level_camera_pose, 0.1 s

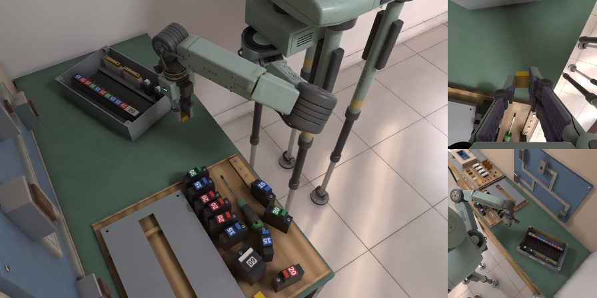R -131 788 725, 1 100 -1, 70 0 72, 20. Base. Camera 923, -1 80 60, 100 1 0
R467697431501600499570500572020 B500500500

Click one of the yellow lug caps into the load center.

R459697444500600500567500574011
